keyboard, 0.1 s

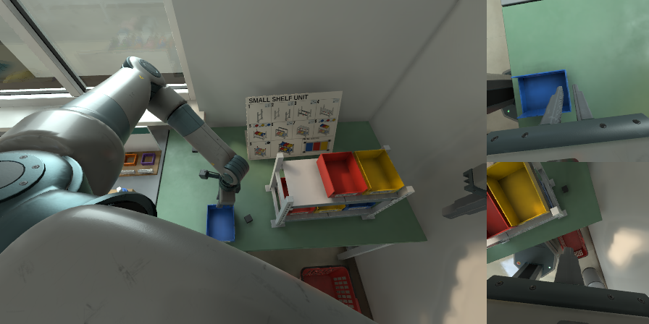R 524 517 170, -1 100 0, 90 1 -45, 0. L -95 782 301, -26 97 -1, -6 0 100, 22. Base. Head 27 58. Camera 865, 0 85 53, 100 0 0

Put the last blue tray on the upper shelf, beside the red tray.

L> d1 f7 w1
